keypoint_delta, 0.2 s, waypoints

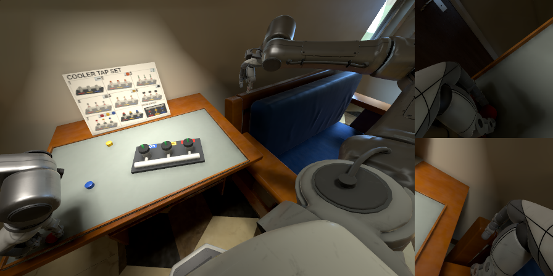R 169 276 602, 0 100 0, -24 0 97, 29, tips 14 20 134, 17 82 135, 7 47 80, -11 43 71. L -447 476 83, 0 100 0, 91 0 42, 10, tips 15 -31 134, 17 -68 135, 7 -47 77, -11 -43 69. Base. Camera 504, 0 70 71, 100 0 0

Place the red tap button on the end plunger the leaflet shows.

R500500501501501494500501503t500499500i500500500m500500500r500500499 L540470540493500491507500509t501484495i502517495m500500495r500499495 B500500500
